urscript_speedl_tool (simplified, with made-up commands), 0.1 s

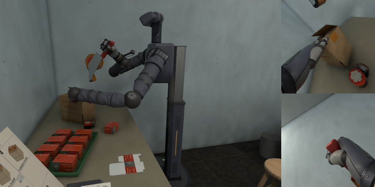R -219 -9 1148, -34 -13 -93, -48 -83 30, 0, tips 20 60 108, 20 40 77, 4 26 75, -8 28 75, -19 25 73. L -391 387 1135, -13 92 37, 28 40 -87, 29, tips 56 -104 74, 27 -143 97, 5 -153 102, -17 -145 98, -40 -122 85. Base. Camera 1320, 0 25 97, 100 -1 0

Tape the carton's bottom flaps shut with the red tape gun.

right: speedl(in_tool([-0.178, 0.213, -0.017, -0.02, -0.02, 0.33]), a=5)
right: rq_move(255)
right: set_thumb([0.000, 0.000, 0.000])
right: set_index([0.000, 0.000, 0.000])
right: set_middle([0.000, 0.000, 0.000])
right: set_ring([0.000, 0.000, 0.000])
right: set_little([0.000, 0.000, 0.000])
left: speedl(in_tool([0.000, 0.000, 0.000, 0.00, 0.00, 0.00]), a=5)
left: rq_move(218)
left: set_thumb([0.000, 0.000, 0.000])
left: set_index([0.000, 0.000, 0.000])
left: set_middle([0.000, 0.000, 0.000])
left: set_ring([0.000, 0.000, 0.000])
left: set_little([0.000, 0.000, 0.000])
set_base([0.000, 0.000, 0.00])
